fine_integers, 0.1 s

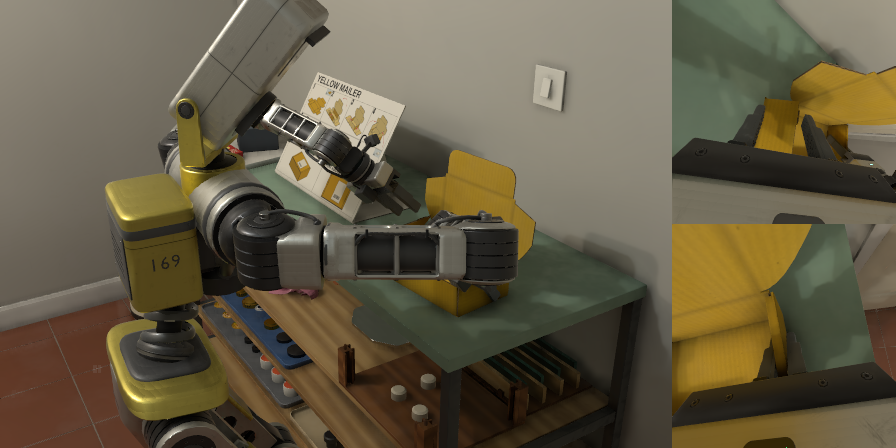R 533 -86 22, 60 12 -79, 19 -98 -1, 9. L 483 156 117, 70 -20 -69, 17 -89 42, 52. Base. Camera -252 -1132 751, 37 83 -41, 91 -42 -3
53261,-8574,2207,-28973,-2761,-9903,940,48314,15626,11723,25698,4566,10050,5214,0,0,0

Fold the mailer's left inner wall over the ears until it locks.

53337,-8631,1801,-28952,-2704,-10041,835,48007,17595,10219,25496,4667,9903,5214,-3,7,2
